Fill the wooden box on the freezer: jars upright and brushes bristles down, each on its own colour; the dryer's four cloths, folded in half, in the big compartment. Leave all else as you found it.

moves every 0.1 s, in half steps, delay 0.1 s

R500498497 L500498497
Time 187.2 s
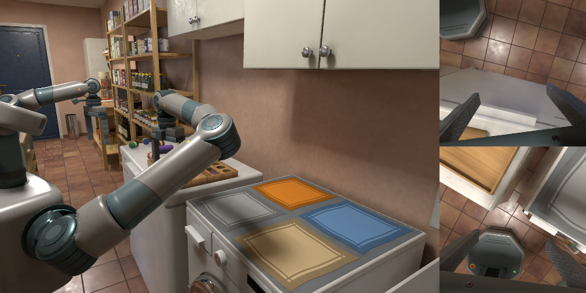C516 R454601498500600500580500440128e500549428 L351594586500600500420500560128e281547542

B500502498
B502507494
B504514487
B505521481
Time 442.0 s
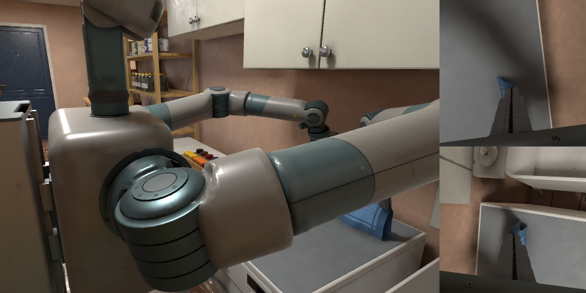C516 R623603437531593518418536455003e590524343 L597603484531594517582465545003e498535503

R438458544507502487500 L444458543507502487500
R431466551504502491500 L437466553504504491500e425484549
R430472553503502492500 L433470555503504492500
R427474553502502494500 L432472557502504494500
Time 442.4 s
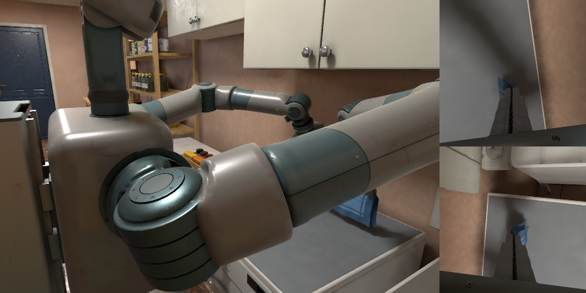C516 R614596444538590521421543457003e588518345 L589596491538590520580457542003e487531511

R428474552502504494500 L432474557502502494500
R427474553504504495500 L432472557502502494500
R427474553504502495500 L432474557504502495500
R427474553504502495500e466478564 L433474555504504495500
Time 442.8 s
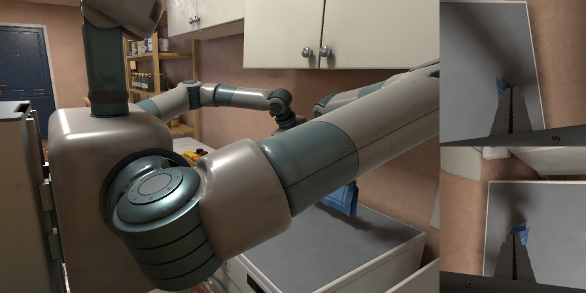C516 R602592453541589521421546459003e584515354 L578592501542588521579453540003e473530518

R428472552502502494500 L433474555504504495500
R429472550503504492500 L433472555504504495500
R428474552 L432472557504502495500e415500525
R428474552505502494500 L433472555504502495500e415502522
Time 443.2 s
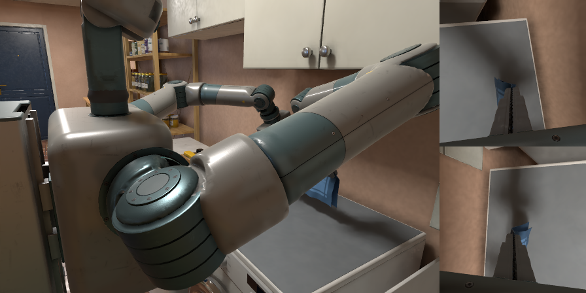C516 R591588462545587522422550461003e578511364 L567588510545587521578450538003e459530524

R432474550504502495500 L436474555502502494500e417504519
R443478541504502495500 L447478543e433504514
R457484528 L462482532
L478490516
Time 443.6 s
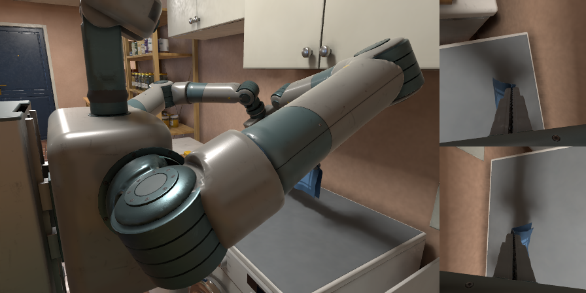C516 R580585470547585523423552463003e571508373 L558585519548585522577448537003e445530527

L491494506503500500500
hold
R498498499
hold
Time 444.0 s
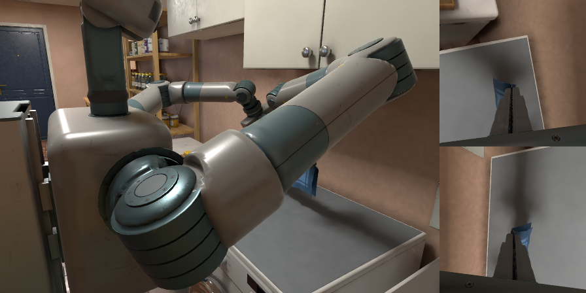C516 R579584471547585523423553463003e570507375 L556584520548585522577447536003e442530528

hold
hold
hold
R502498494 L501498496
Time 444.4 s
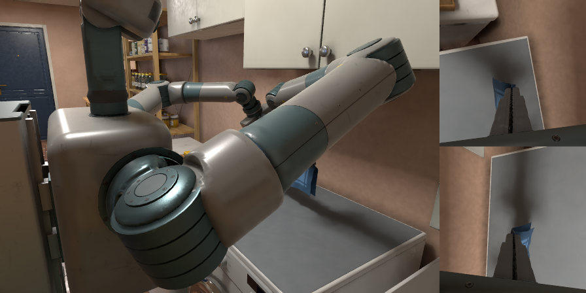C516 R578584471548585523423553463003e569507376 L556584520548585522577447536003e441531528

L502498494
R502498494
hold
hold
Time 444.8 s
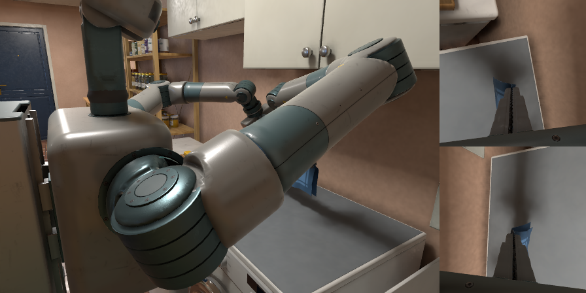C516 R579584471547585523423553463003e570508376 L556584520548585522577447536003e442530528

hold
hold
B499504500
B497511501
B494520502
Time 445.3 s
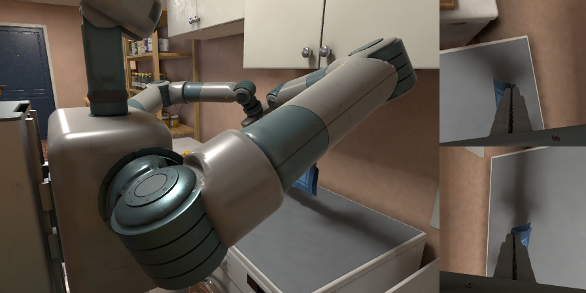C516 R579584471547585523423553463003e569508376 L556584520548585522577447536003e442530528

R493498503500502497500 B492528503
B490535503
L496498502 B489541504
B487547505
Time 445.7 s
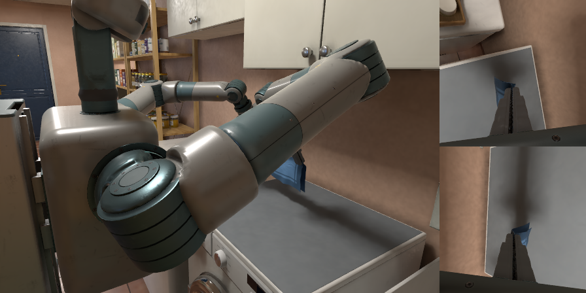C516 R569584480548585523424553463003e560507385 L546584529548585523577447537003e432531536

B485552505
B483557506
B483561506
B482563507
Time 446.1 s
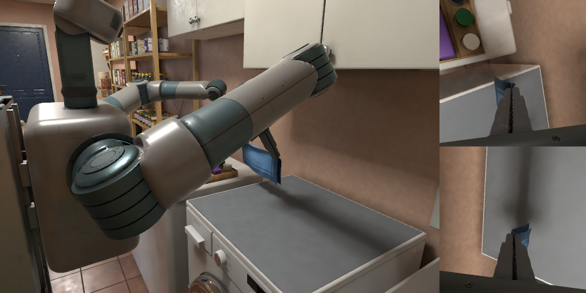C516 R551584498548585524424553462003e543507403 L527584547547585523576447538003e412531552

B481565507
R501498496 B481566507
B481566506
B482564506
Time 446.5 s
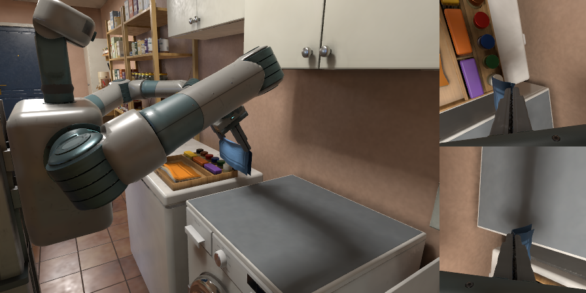C516 R526584521547585525425553460003e521507426 L502584569547585524575447539003e387531572

B482562506
B483559506
B484555506
B486549506
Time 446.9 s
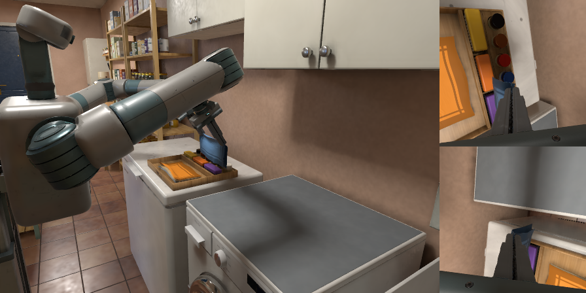C516 R503584542547585525426553459003e499507446 L477584590546585525574447541003e363530590

B488544505
B490538504
B491531503
B493523502
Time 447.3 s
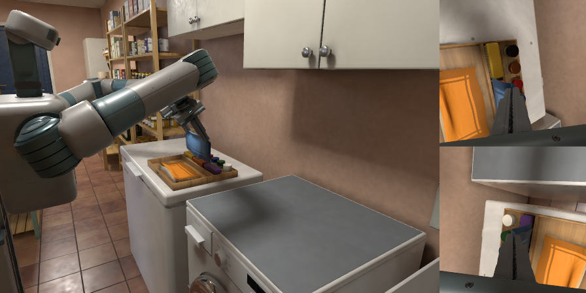C516 R485584557547585526427553458003e484507461 L459584604546585526574447542003e345530603

B496515501
B498507501
hold
hold
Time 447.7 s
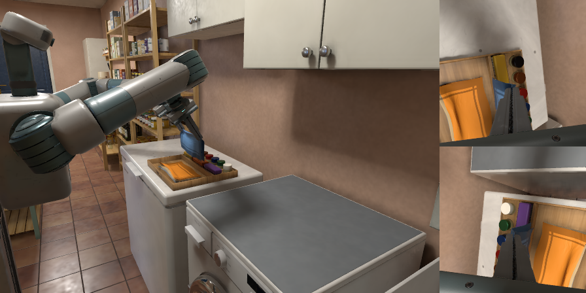C516 R479584563546585526427553458003e478507467 L452584610546585526574447542003e338530608

hold
hold
hold
L500498497
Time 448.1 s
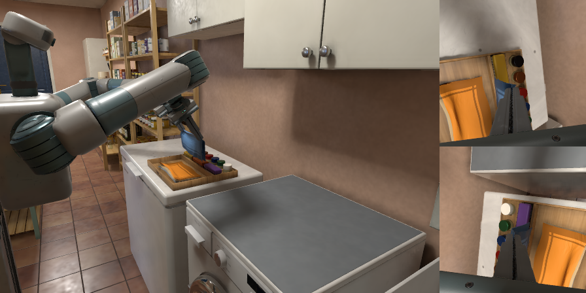C516 R479584562546585526427553458003e478507467 L453584609546585526574447542003e338531608

hold
R502500494 L501498496
R501504496 L500504497
R500514497 L498512496
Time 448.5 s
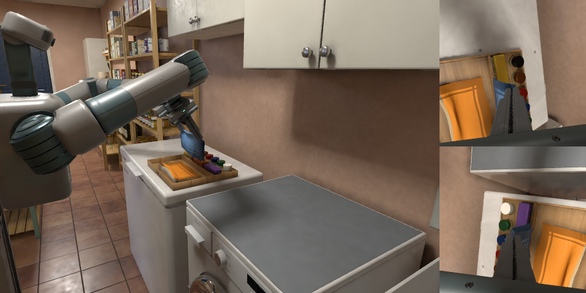C516 R479584562546585526427553458003e477507467 L453584609546585526574447542003e338531608

R498528499 L497528498
R498542499 L497542498
R498552499 L497552498
R498556499 L496554495
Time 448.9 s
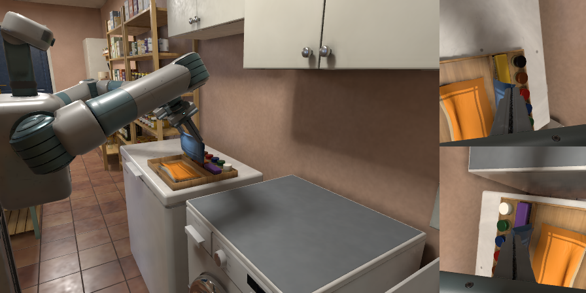C516 R479588563546585526427553458003e478510468 L452588609546585526574447542003e338532608

R495554496 L493554493
R487550493 L489548492
R481540489 L482542487
R475536484 L477534484e486514502
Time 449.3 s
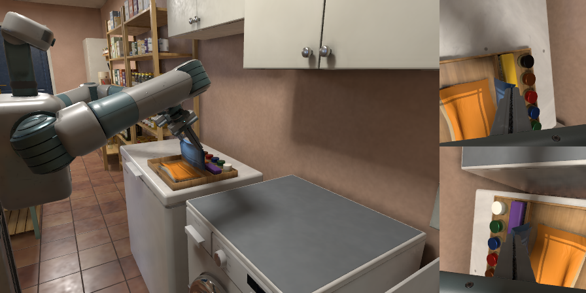C516 R479597563546585526427553458003e479514470 L452597609546585526574447542003e337537609

R474532481 L472532480e482510502
R471530479 L470528481
R470530481 L468530479500498500500
R468528479 L470528481
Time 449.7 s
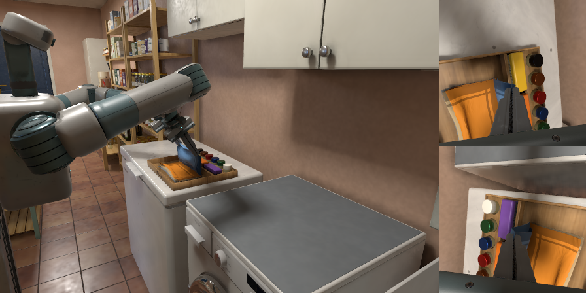C516 R475603560546585526427553458003e479517471 L448603607546585526574447542003e334539609

R468528479 L468530479
R468530479 L468528479
R468530479 L468528479
R468530479e496514512 L468528479
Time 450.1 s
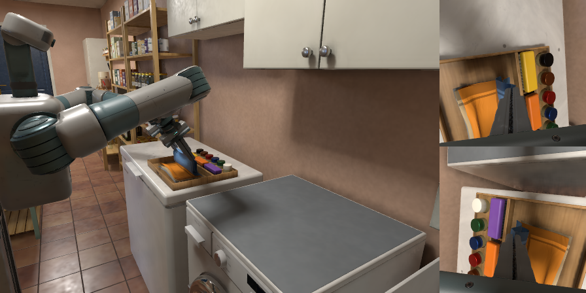C516 R470608558546584526427553458003e479519472 L443608604546585527573447543003e331541609

R468530479e493510513 L468530479
R468528479 L470528481
R470528481 L470530481
R470528481 L470528481
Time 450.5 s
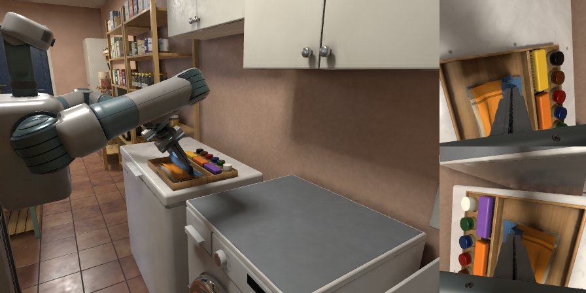C516 R465613555546585526427553458003e478520473 L438613601546585527573447543003e327544609

R470528481 L470528481
R470530481 L471528479
R471528479 L471528479
R472528480 L471526482
